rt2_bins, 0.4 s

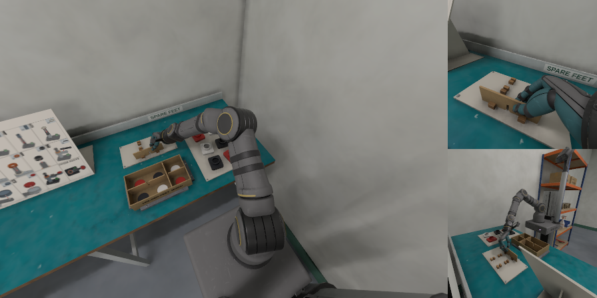R 614 191 842, 0 58 -81, 100 1 0, 0, tips 13 33 105, 18 45 106, 3 46 105. Base. Camera 7 124 1484, 54 -28 -79, -46 -89 0

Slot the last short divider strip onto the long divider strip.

0 128 128 132 128 128 128 255 128 127 128 128 128 128 128 128 128 128 128 128
